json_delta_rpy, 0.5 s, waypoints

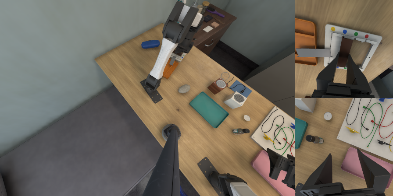R 343 -325 114, 39 23 -89, 63 -77 8, 75. L 419 473 31, 1 2 -100, 92 40 1, 27. Camera -129 48 620, 20 32 -92, 85 -53 0

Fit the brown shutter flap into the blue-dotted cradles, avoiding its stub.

{"left": {"position": {"x": 2.0, "y": 0.8, "z": -5.4}, "rotation": {"roll": 0.1, "pitch": -0.3, "yaw": 0.0}, "grip": 0.32}}
